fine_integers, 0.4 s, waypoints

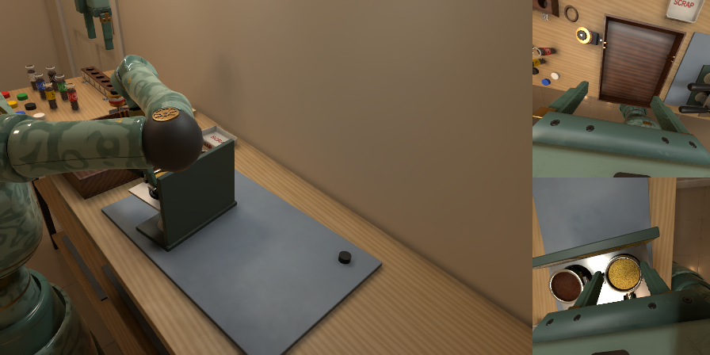R 387 -245 177, 7 -31 -95, -98 -18 -1, 66. L 466 235 336, -1 1 -100, 0 -100 -1, 110. Base. Camera 44 -960 694, 55 61 -56, 76 -65 4
38748,-24528,17702,22477,-18679,3691,6583,46585,23535,33636,-31341,7,92,11000,0,0,0

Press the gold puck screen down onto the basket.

38597,-23910,20518,22437,-18613,3775,10006,46593,23489,33658,-31335,8,91,11000,-4,-2,-1
